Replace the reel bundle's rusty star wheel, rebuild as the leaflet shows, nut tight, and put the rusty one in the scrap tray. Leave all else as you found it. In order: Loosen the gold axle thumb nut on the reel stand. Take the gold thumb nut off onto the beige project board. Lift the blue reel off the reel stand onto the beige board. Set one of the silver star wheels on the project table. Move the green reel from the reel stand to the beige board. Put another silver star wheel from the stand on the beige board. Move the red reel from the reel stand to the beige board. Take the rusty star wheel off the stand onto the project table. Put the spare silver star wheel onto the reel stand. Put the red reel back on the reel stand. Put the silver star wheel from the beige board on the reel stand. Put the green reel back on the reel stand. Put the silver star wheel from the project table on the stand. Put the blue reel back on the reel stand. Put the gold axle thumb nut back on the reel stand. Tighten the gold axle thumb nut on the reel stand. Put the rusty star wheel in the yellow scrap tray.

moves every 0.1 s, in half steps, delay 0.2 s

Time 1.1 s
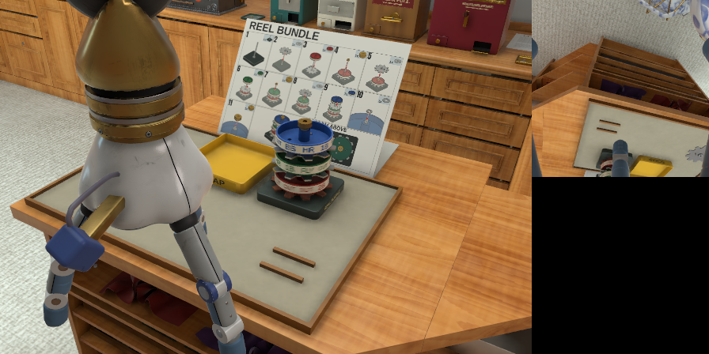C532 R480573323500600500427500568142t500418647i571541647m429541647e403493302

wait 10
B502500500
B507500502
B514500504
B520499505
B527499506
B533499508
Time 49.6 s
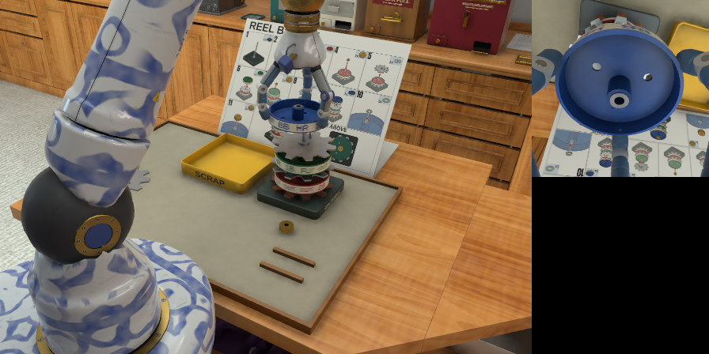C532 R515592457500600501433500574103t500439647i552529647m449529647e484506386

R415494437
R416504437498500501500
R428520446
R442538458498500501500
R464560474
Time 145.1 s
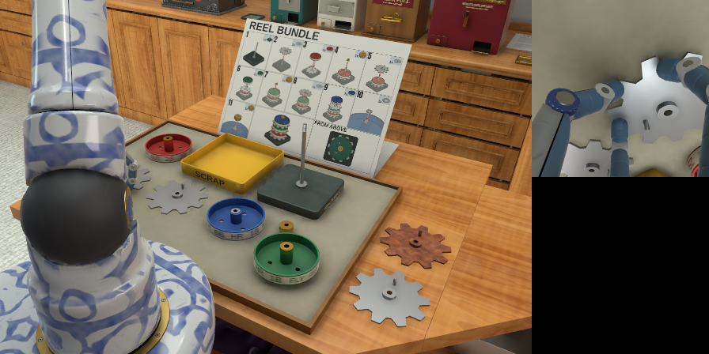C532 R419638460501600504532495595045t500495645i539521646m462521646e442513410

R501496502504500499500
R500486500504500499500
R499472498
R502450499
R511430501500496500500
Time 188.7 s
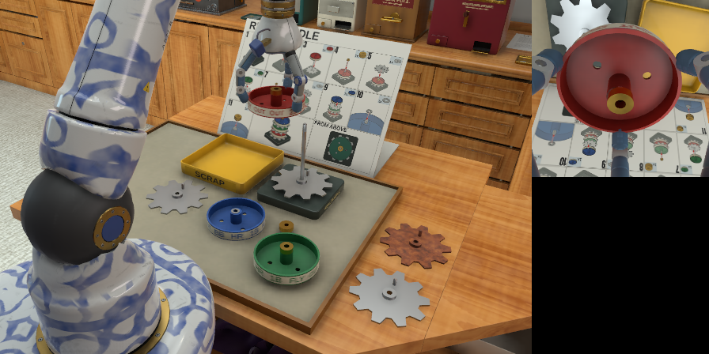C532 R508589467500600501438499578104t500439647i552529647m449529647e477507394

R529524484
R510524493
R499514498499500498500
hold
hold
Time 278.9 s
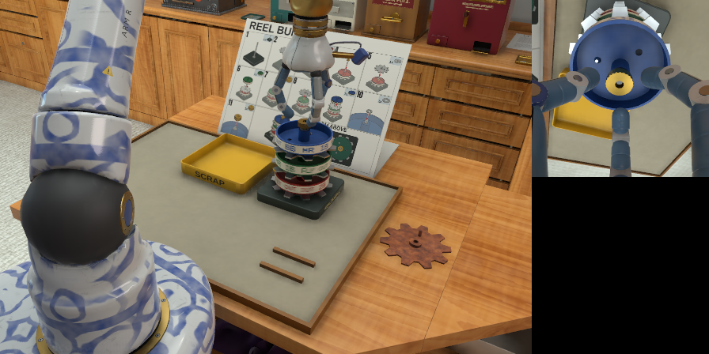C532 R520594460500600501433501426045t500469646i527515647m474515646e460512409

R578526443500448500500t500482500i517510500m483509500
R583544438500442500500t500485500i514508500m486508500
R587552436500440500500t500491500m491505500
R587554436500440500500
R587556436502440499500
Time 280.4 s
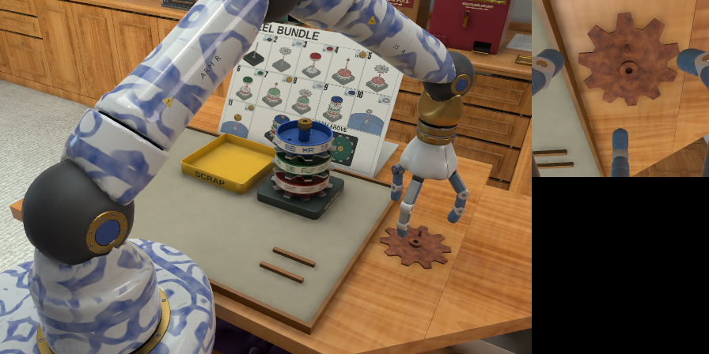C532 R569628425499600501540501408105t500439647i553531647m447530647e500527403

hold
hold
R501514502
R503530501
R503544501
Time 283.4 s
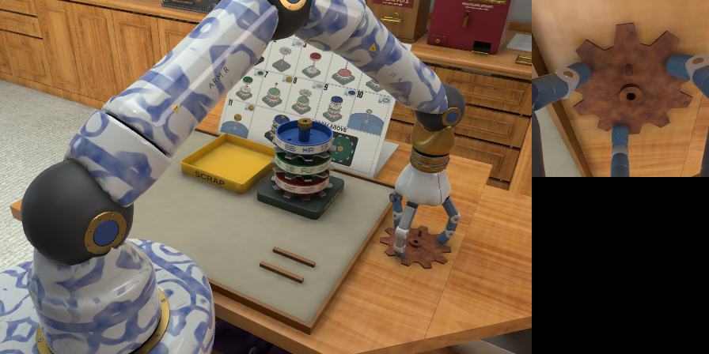C532 R569640425500600501540501408078t500463647i545526646m454526646e503533405

Rt500505500
Rt500504499i494497500m506497500
Rt500508497i488493499m511493499
Rt500511496i483490498m517490498
hold
R500500500
R500496500
R500484500
R499468498
R499444498
R500420500
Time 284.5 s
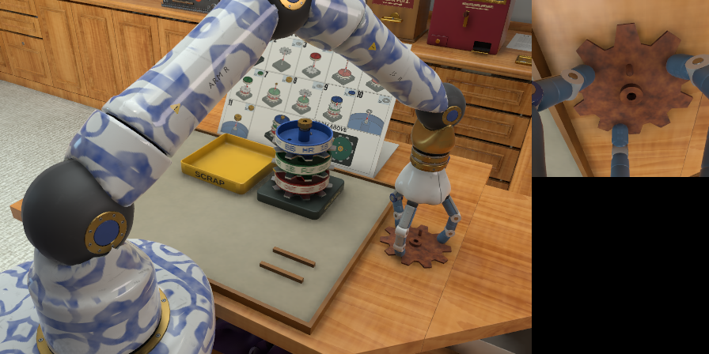C532 R569639426500600501540501408076t500466647i545526647m455526647e503533405

R501394502
R500380500
R500376500
R497382503500498500500
R478400516498490501500
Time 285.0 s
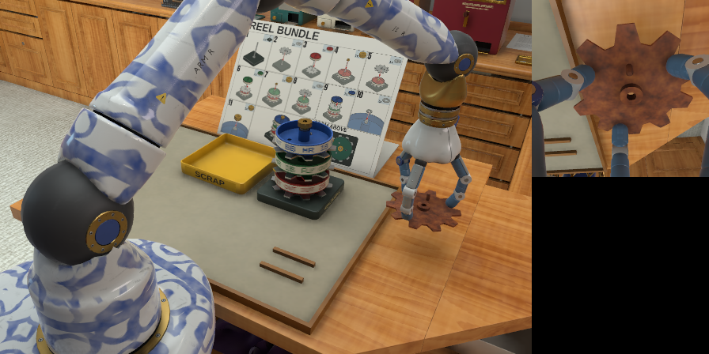C532 R569616426500600501540501409076t500466647i545526647m455526647e497523401

R455422531498480501500
R430446550500468500500
R411468562500460500500
R402484567498456501500
R401496570498456501500
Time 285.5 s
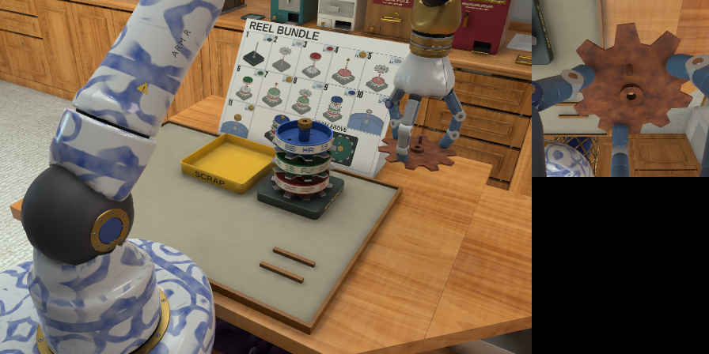C532 R560593432500600501553501415076t500466647i545526647m455526647e488514397

R401500570501456502500
R401502570501456502500
R401502570500456500500
R401502570500456500500
R398502569501456502500
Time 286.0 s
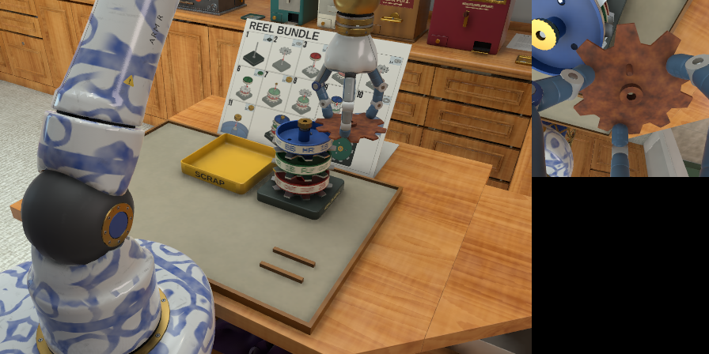C532 R534591450500600501582500443076t500466647i545526647m455526647e475508397

R401502570501456502500
R401502570500456500500
R401504570500456500500
R400510568500456500500
R402518567501456502500
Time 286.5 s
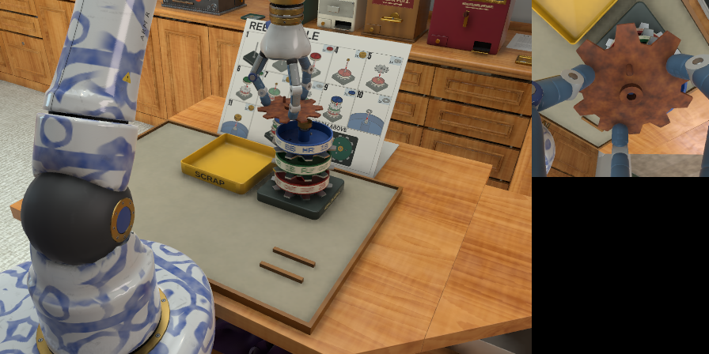C532 R507592468501600501598500480076t500466647i545526647m455526647e466508401

R411534562501460502500
R425552554500466500500
R452576534500478500500
R478592516503490501500
R495594504503498501500
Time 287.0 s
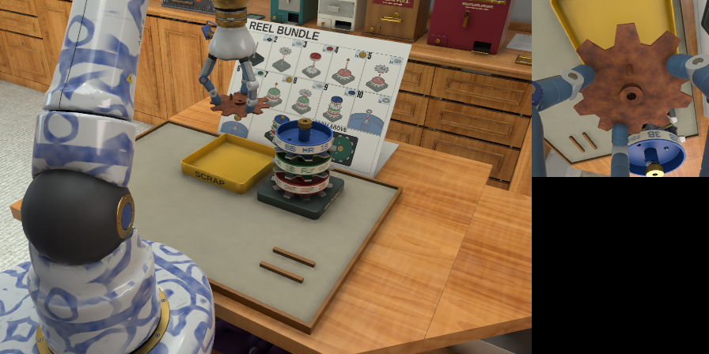C532 R483600485500600500599500517076t500466647i545526647m455526647e460514410

R499586498
R501564497
R502540499
R501516497
R501504497
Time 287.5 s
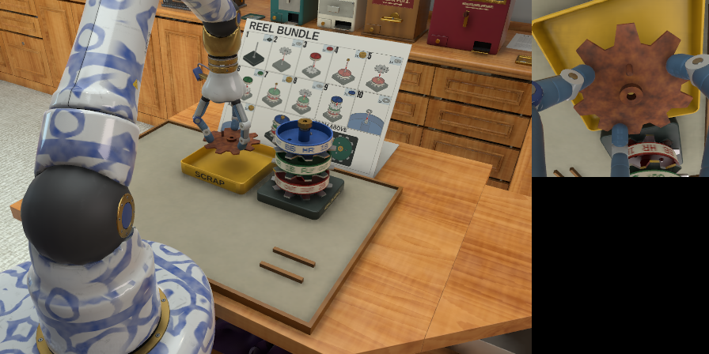C532 R480622487500600500598500522076t500466647i545526647m455526647e460521418

hold
hold
R501514497
R503532495500498500500
R503546495
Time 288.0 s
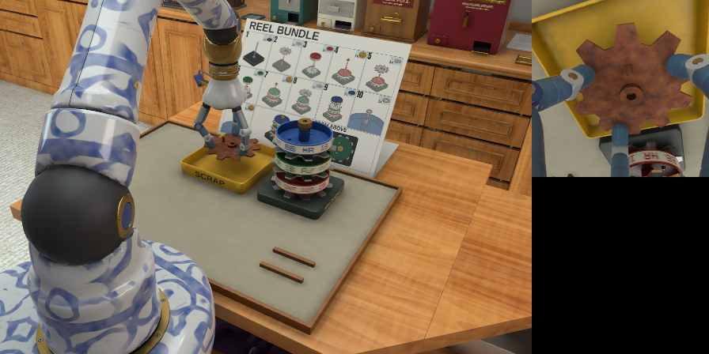C532 R480624487500600501598500522076t500466647i545526647m455526647e461522418

R501548497
R500538500
R500522500i484491498m516491498
Rt500504498i488493499m512494499
Rt500489500i497498500m503499500
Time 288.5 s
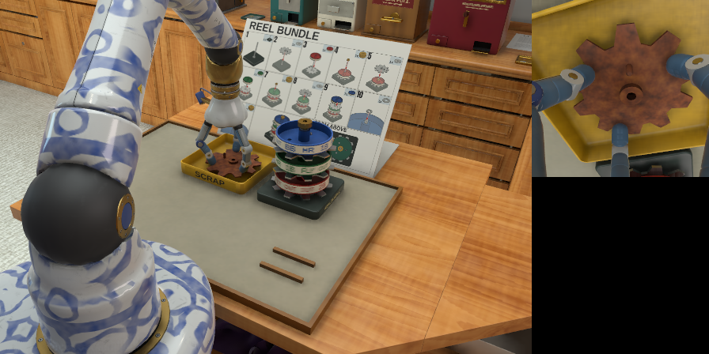C532 R481635486500600500597500522076t500466647i545526647m455526647e462526422

R500496500t500479500i503502500m498502500
R500494500t500478500i503504500m496504500
R500492500t500486500i504505500m496504500
R500492500i502502500
Rm499500500
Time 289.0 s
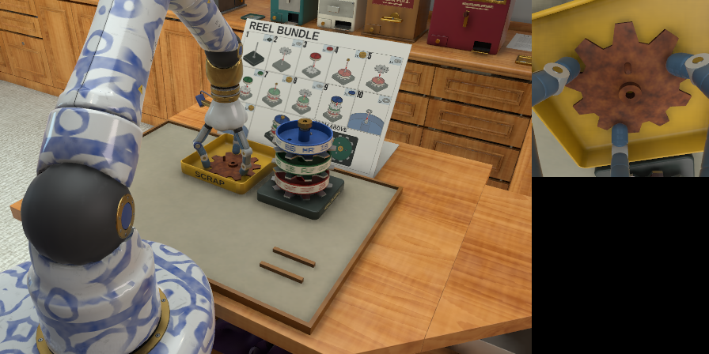C532 R481636486500600501597500522089t500449647i547526647m454526647e462526422

hold
hold
R500490500
R501476497t500497500i503501500m498502500
R501452496t500492500i508504500m493505500
R500428494t500486500i512507500m488507500
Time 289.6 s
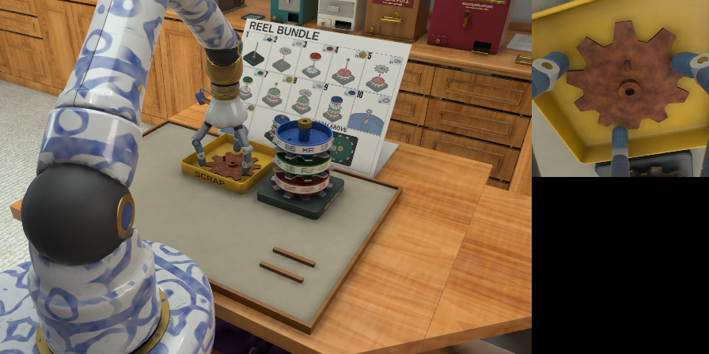C532 R481634486500600501597500522097t500444647i549528647m451528647e462526421

R496404482t500486500i512507500m488507500
R495390470
R492386456
R491390446
R491400446
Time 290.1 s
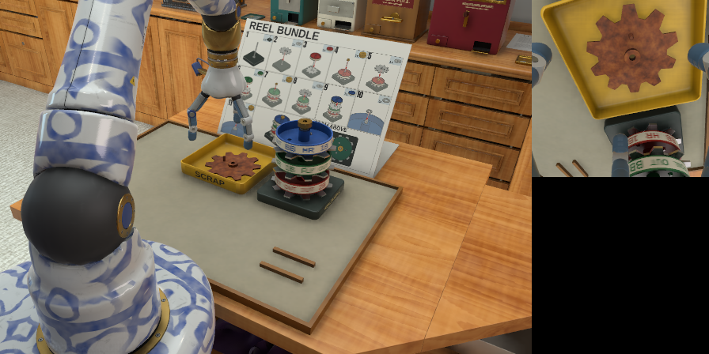C532 R480614483500600501597500522127t500428647i562536647m438536647e460515412

R493414452
R495438464
R496462476
R499482490
hold
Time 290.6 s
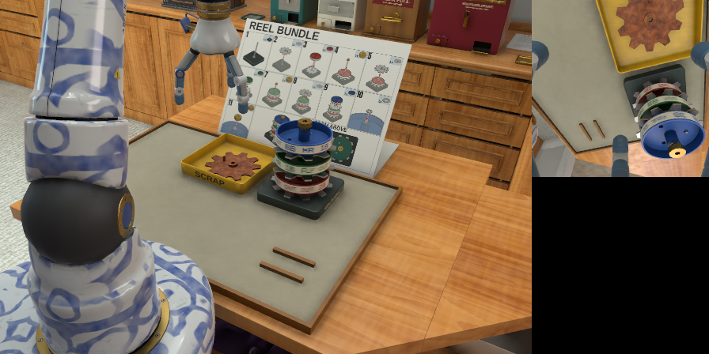C532 R478590470500600502597500523129t500427647i563536647m437536647e457503395

R500500500
hold
hold
hold
hold
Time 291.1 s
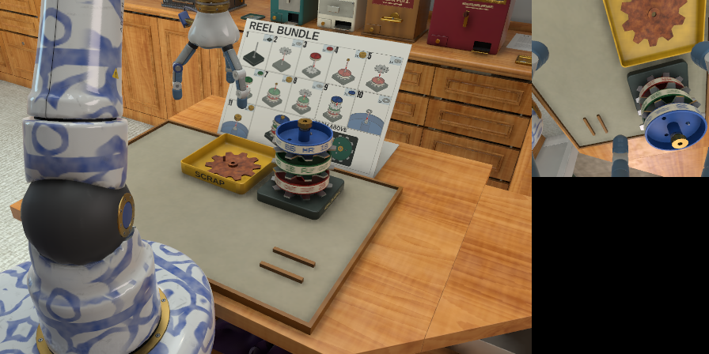C532 R478588469500600501597500523129t500427647i563536647m437536647e457502393

hold
hold
hold
hold
hold
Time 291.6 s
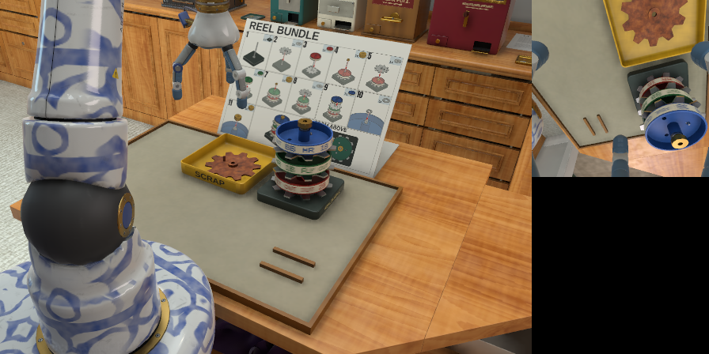C532 R478588469500600501597500523129t500427647i563536647m437536647e457502393

done
